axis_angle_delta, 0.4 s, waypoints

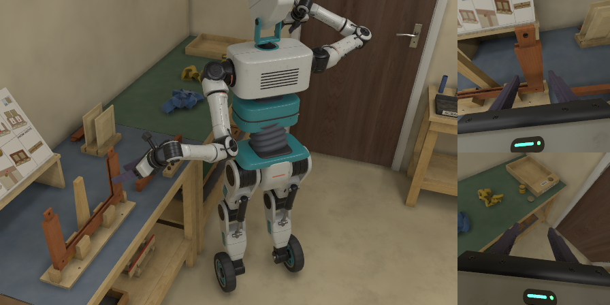R 494 -303 377, 70 0 -72, 0 -100 0, 72. L -182 674 179, 53 62 -58, 76 -65 1, 72. Base. Camera -1571 822 1194, 77 -31 -56, -36 -93 2

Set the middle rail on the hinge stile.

right position: 0.0 0.0 0.0
left position: -1.7 -7.2 0.1; rotation: -0.59 -0.27 -0.76 12.0
base: 0.0 0.0 0.0
